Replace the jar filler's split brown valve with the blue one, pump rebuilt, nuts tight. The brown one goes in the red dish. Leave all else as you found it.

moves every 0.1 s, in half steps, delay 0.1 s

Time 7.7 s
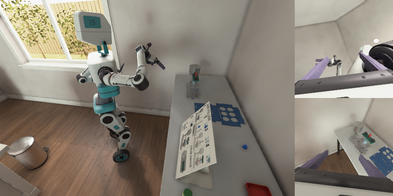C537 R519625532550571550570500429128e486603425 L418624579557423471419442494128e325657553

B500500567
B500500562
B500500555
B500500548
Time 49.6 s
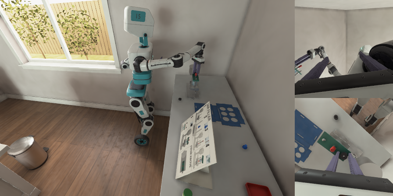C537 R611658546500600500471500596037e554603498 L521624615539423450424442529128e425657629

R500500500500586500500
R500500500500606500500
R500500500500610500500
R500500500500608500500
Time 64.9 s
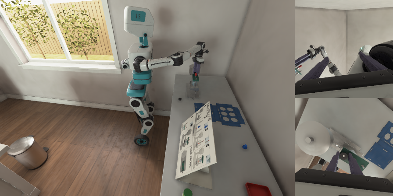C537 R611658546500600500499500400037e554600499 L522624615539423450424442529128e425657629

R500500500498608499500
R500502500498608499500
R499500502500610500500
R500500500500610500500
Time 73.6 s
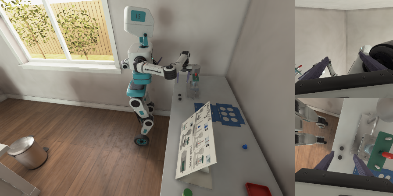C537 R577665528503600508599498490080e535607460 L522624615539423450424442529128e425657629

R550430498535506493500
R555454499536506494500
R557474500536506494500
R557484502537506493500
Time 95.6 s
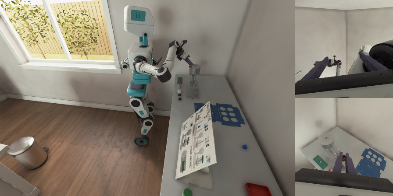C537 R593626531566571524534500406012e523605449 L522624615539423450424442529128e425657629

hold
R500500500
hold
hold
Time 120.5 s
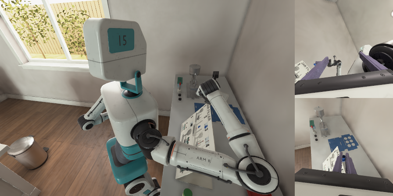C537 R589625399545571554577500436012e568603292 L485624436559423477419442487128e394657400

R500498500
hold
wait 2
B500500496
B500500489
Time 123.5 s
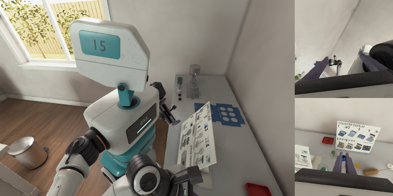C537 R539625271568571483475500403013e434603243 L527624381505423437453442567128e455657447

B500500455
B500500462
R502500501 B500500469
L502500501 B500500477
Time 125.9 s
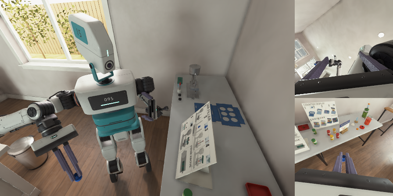C537 R429625306543571444421500439013e329603348 L487624400465423447504442582128e471657497

B429505430
B428505429
B428505428
B427505428
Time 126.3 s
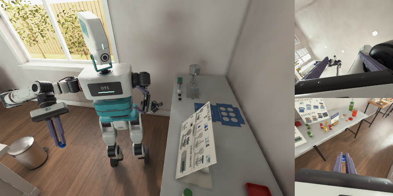C537 R397625341530571436410500457013e309603404 L475624421454423456521442579128e479657518

B427505428
B428504429
B429504430
B430504431
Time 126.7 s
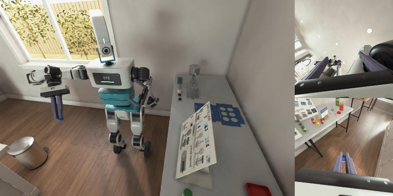C537 R374625383516571431402500478013e301603464 L467624444446423467538443572128e492657538

B432505433
B435504435
B437504438
B440503441
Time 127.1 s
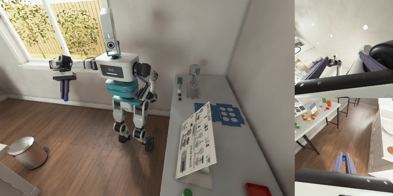C537 R359625431499571429400500501013e309603533 L464624469440423481554442562128e513657556

B443503444
B446502447
B450502450
B454502455
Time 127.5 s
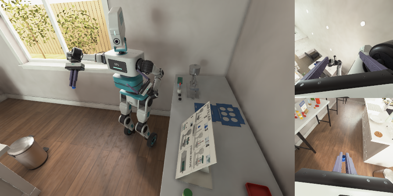C537 R356625464489571430401500516013e320603567 L465624486437423490562442553128e524657564

B459502459
B463501464
R499502497 B468501468
B473501473
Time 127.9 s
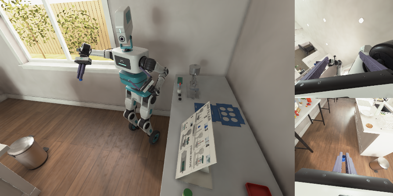C537 R358625492480571432404500529013e334603598 L469624500437423498569442544128e537657569

B478500479
B483500484
R499500497 L500500500 B489500489
B495500494
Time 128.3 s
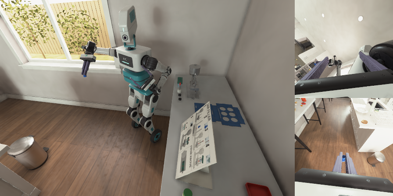C537 R360625508475571434407500536013e345603616 L471624508437423503572442539128e545657572

B499500499
B500500504
R500500500500498500500 B500500510
R502500501 B499500515
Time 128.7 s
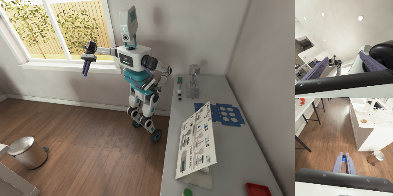C537 R360625508475571434407500536013e345603616 L472624508436423503572442539128e545657572

B499500519
B500500524
R501500498 B500500529
B500500534
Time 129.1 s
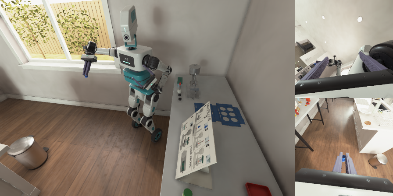C537 R365625501480571432404500528013e342603605 L476624508436423498569442544128e545657578

B500500538
B500500542
B500500546
B500500551
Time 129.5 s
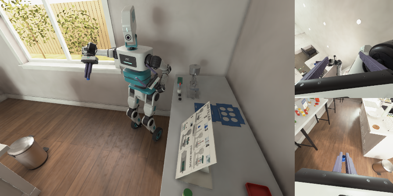C537 R375625488488571430401500517013e339603588 L484624509437423490563442552128e544657587

B500500555
R501500498 B500500558
L503500499 B500500562
B500500565
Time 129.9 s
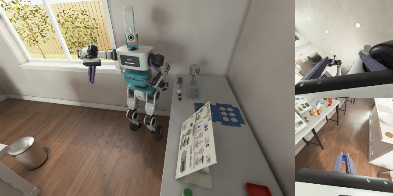C537 R391625472500571429400500499013e339603564 L495624512440423480553442562128e540657600

L500500500 B500500568
B500500571
B500500574
B500500576
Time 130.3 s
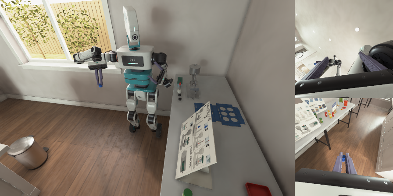C537 R411625459513571431402500481013e342603542 L506624517444423469541442571128e535657610

B500500578
B500500580
B500500582
B500500583
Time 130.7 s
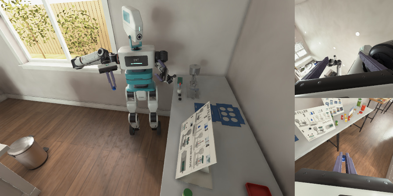C537 R440625448530571436409500458013e353603512 L518624527453423456522442578128e524657624

B500500584
B500500584
B500500585
B500500585
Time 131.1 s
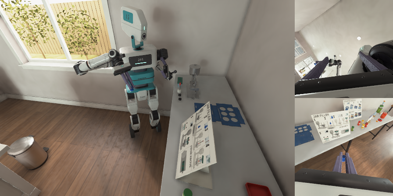C537 R474625443545571446423500436013e372603483 L529624540466423446502442582128e509657636

R502500501 B500500585
B500500585
B500500584
B500500583
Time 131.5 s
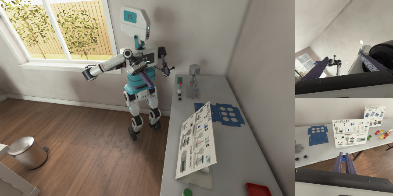C537 R507625448558571459442500418013e400603460 L535624556481423439480442579128e492657643

B500500581
B500500580
B500500578
B500500576
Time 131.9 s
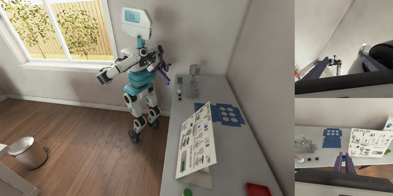C537 R541625463567571477468500405013e438603443 L538624574499423436459442570128e469657646

B500500574
B500500571
R498500499 B500500568
B500500565
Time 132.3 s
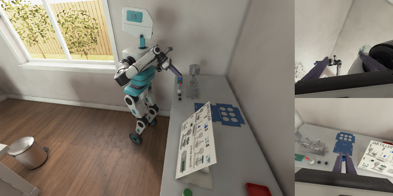C537 R561625479570571491487500401013e460603439 L536624587512423437446442561128e457657644

B500500562
B500500558
B500500554
B500500551
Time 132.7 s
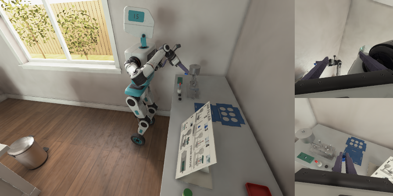C537 R578625497570571504506500400013e486603439 L532624599524423441435442549128e444657640

B500500547
B500500542
B500500538
B500500533
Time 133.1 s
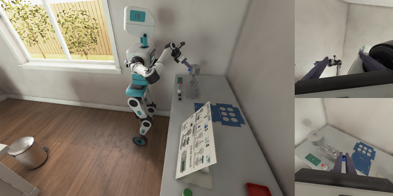C537 R588625513569571514521500402013e505603442 L528624607532423445429442539128e434657635

B500500529
R499500497 B500500524
B500500519
B500500514
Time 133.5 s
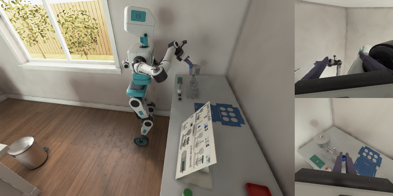C537 R592625524568571521529500404013e517603446 L525624612537423448425442533128e429657631

L501500498 B500500509
B500500505
hold
hold
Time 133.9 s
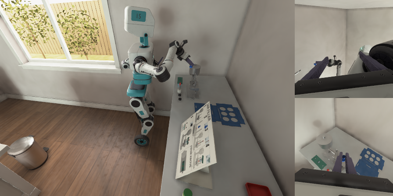C537 R594625527567571523533500405013e521603447 L523624613538423449424442530128e427657629

R485518505500508500500
R470538510500516500500
R473560516500522500500
R491576518499524502500
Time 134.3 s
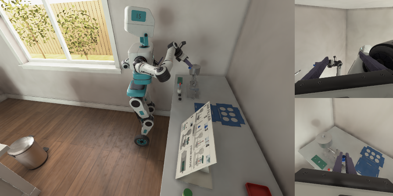C537 R590631529569570517525500403013e523604449 L523624613538423449424442530128e427657629

R520586517499516502500
R547588515500510500500
R563586513e529542522
R568580512501502498500e523536519
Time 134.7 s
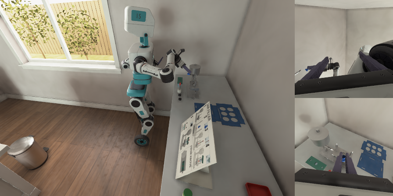C537 R596650533570571509513500401013e532612455 L523624613538423449424442530128e427657629

R563570508
R555558506
R538542503
R522530502500500500500
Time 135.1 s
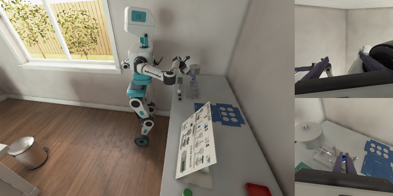C537 R609664534570571509512500401013e535619458 L523624613538423449424442530128e427658629

R511518502
R503512499
hold
hold
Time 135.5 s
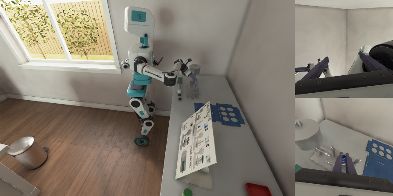C537 R611668535570571509513500401013e536620459 L523624613538423449424442530128e427658629

hold
R502512501
R502526501501500498500
R500528500
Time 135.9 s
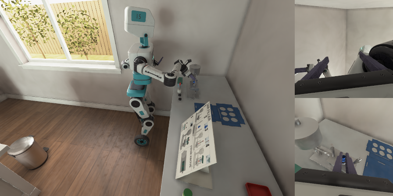C537 R611670535570571509513500401013e536621459 L523624613538423449424442530128e427658629

R500522500
R500514500
R500510500
hold
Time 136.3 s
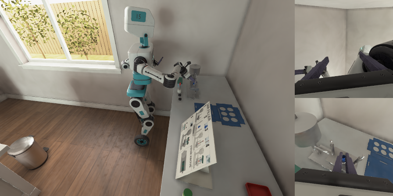C537 R611675535570570509512500401013e535624459 L523624613538423449424442530128e427658629

R500502500
hold
hold
R500502500500500500520
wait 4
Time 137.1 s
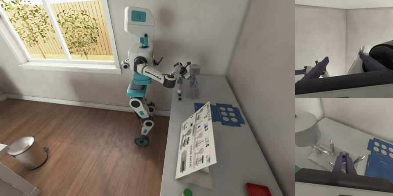C537 R611675535570570509513500401031e535624459 L523624613538423449424442530128e427658629

hold
hold
hold
R502468501e503480502
R499440502499498502504e504462500
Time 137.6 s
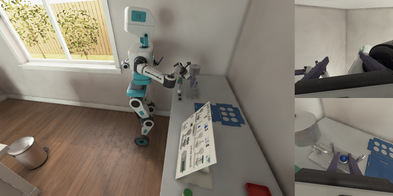C537 R611672535571570509512500401033e535623459 L523624613538423449424442530128e427657629

R487444506498490503500e496460491
R475466510497480508500e488476485
R469484512496474510500e482484480
R468498513497470508500
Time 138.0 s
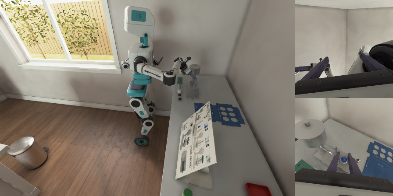C537 R608663536567573515523499403036e534617457 L523624613538423449424442530128e427657629

R467506515497470508500
R467506515499470506500
R466510514500468504500
R466512514500468504500
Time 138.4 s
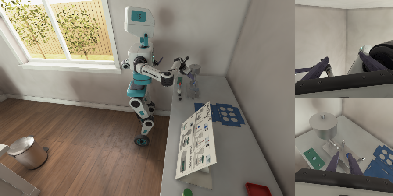C537 R599665540557577530548499412037e528616452 L523624613538423449424442530128e427657629

R466512514501470503500
R467512515501470503500
R467512515502470501500
R467512512503470499500e477498484
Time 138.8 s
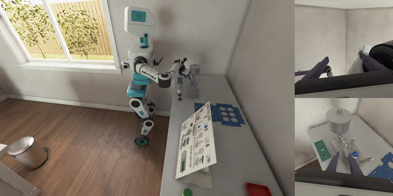C537 R593667543548577541564500424037e525617449 L523624613538423449424442530128e427657629

R466512514504468498500e476498483
R467510515506468499500e480508487
R466512514506470499500
R468510511505472496500
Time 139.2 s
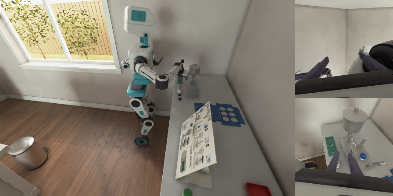C537 R585670546538575554581501441037e520618446 L523624613538423449424442530128e427657629

R469508512506474494500
R475506510507476497500
R481506507504482498500
R488504504502490497500
